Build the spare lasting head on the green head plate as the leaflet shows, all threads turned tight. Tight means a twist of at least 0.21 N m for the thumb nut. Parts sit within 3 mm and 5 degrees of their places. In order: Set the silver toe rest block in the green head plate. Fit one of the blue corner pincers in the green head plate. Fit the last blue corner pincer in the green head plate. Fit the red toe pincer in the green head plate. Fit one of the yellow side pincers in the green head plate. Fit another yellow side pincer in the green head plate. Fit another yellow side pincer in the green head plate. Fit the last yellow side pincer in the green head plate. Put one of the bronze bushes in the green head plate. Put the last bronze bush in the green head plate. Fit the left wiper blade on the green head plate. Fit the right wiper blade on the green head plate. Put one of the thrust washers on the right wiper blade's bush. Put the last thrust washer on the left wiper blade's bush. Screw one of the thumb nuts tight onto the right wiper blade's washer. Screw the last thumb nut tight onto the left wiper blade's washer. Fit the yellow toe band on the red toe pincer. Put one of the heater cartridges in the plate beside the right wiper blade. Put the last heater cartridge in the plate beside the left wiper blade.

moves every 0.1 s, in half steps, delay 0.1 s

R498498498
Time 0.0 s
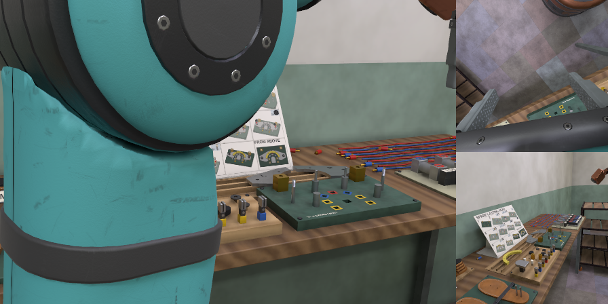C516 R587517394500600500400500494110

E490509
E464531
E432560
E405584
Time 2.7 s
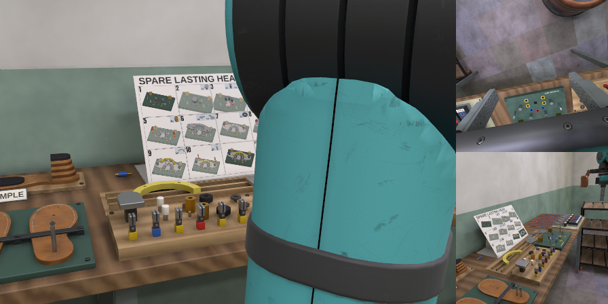C516 R580517424500600500410500456110

B483435582
B483434583
B483433584
B482433585
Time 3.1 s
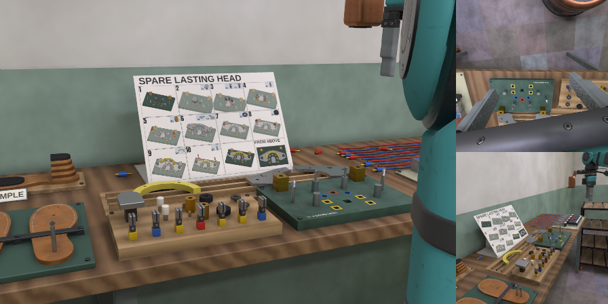C516 R571517438500600500422500438110

B482433584
B483434582
B484436579
B484439576
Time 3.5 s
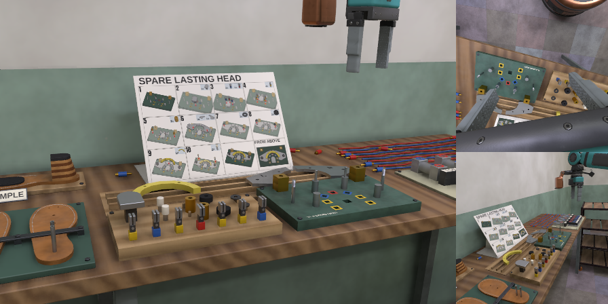C516 R556517454500600500442500419110

B484443573
B485446568
B486450563
B487455557
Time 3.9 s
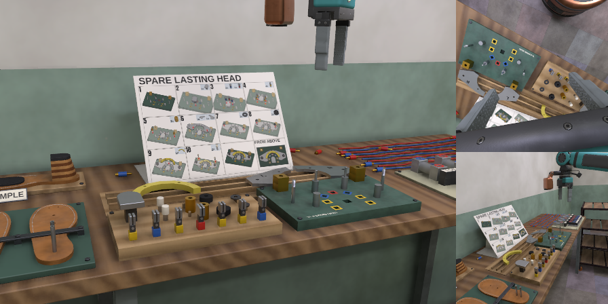C516 R542517462500600500460500409110

B488461550
B490466543
B492472536
B493478529
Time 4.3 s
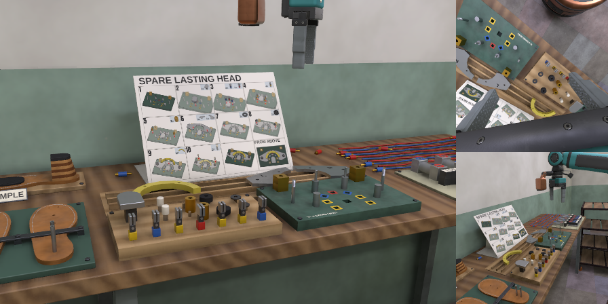C516 R534517466500600500471500404110

B495484520
B497490512
hold
hold
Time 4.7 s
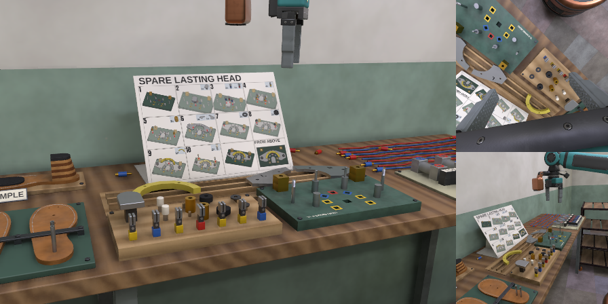C516 R529517467500600500476500403110

hold
hold
R503502497500512500500
R502504493500528500500
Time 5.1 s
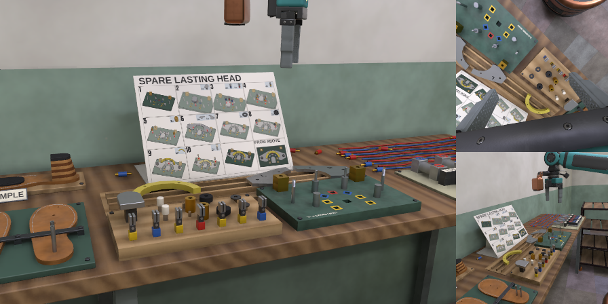C516 R529517467500600500476500403110

R501510489500554500500
R501516485500572500500
R502520484500586500500
R501522483500590500500
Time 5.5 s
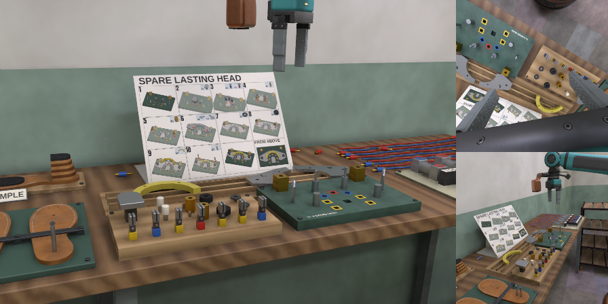C516 R529520466500600500443500418110

R502518486503582500500
R501516487503568500500
R502510490500548500500
R502506492500532500500
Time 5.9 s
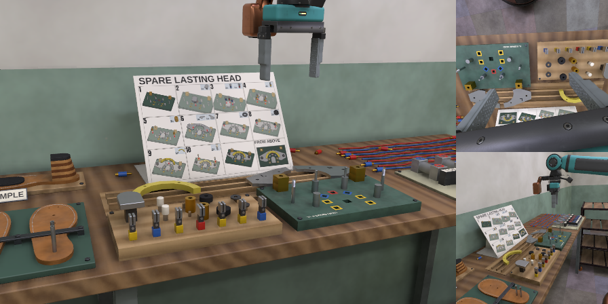C516 R530524463500600500409500458110

R502502496500518500500
hold
hold
hold
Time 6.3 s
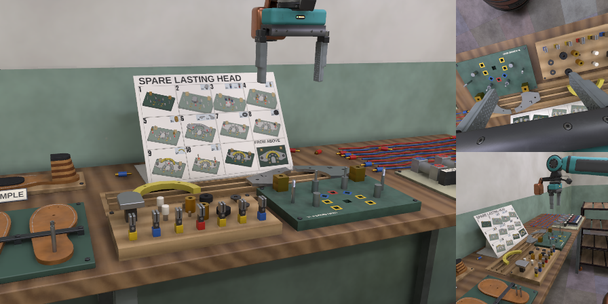C516 R530525463500600500406500466110

hold
hold
R504494495
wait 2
R501498496
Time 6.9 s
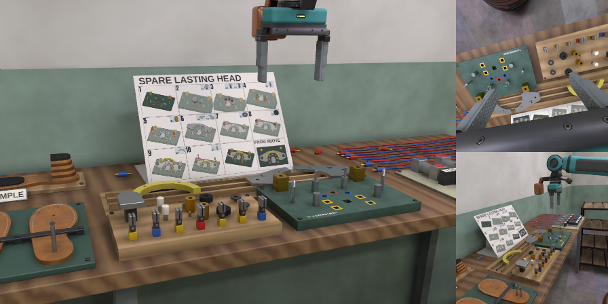C516 R530524463500600500406500465110

R501498496
hold
R500498496500500500460
R487504495500500500460
R470514493500500500460
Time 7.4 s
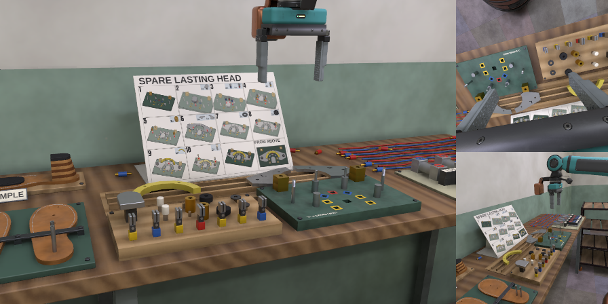C516 R528525462500600500406500465076

R441530491500500500479
R415546488
R391558483
R378566483
